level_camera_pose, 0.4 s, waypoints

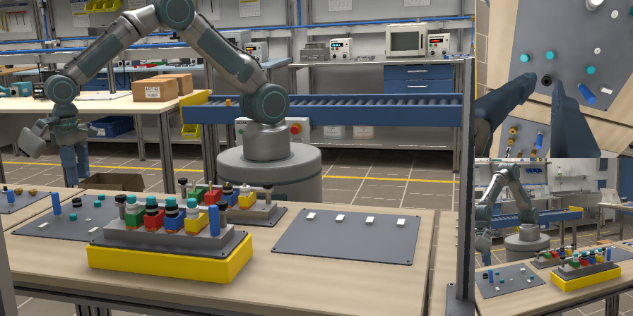R -473 414 1474, 1 100 0, -34 1 -94, 31. Base. Camera 496, -2 25 97, 100 6 0
R382603618501600500466501406031 B500500500

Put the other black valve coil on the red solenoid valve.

R378612620500600500466500406031
